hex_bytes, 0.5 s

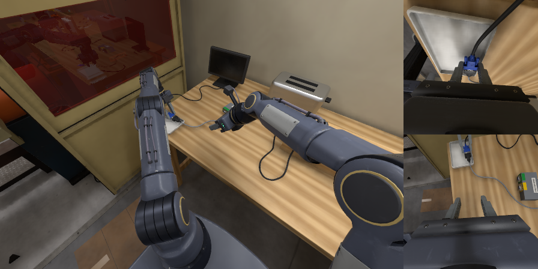R 61 472 462, -46 77 45, 70 0 71, 47. L -170 619 675, 38 88 -27, 59 0 81, 33. Camera 1503, 0 76 65, 100 0 0

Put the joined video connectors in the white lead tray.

8008008008008008009198008008008008008007DA
